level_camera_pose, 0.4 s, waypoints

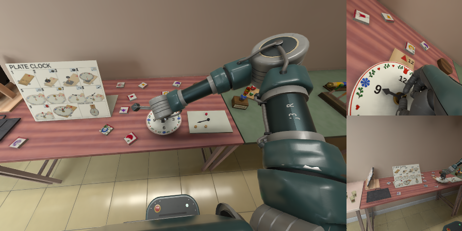R -50 489 370, 0 100 0, 6 0 100, 2, tips 17 33 106, 18 58 108, 7 43 74, -10 40 66, -21 39 59. Base. Head -5 52. Camera 542, 0 79 62, 100 0 0
R488622343500600500506500600002t500500500i500500500m500500500r500500500l500500500 B500500500 E500500

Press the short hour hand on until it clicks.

R488622343500600500506500600000t500503499i500497499m499500500r500501500
